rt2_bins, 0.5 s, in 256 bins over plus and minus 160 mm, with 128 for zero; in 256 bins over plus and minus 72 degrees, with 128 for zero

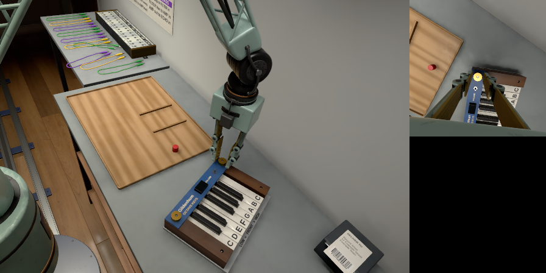R 644 -263 92, 0 0 -100, 29 -96 0, 37. Base. Camera 142 -604 732, 55 48 -69, 74 -66 13

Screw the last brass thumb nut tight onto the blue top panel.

0 128 128 128 128 128 207 208 128 128 128
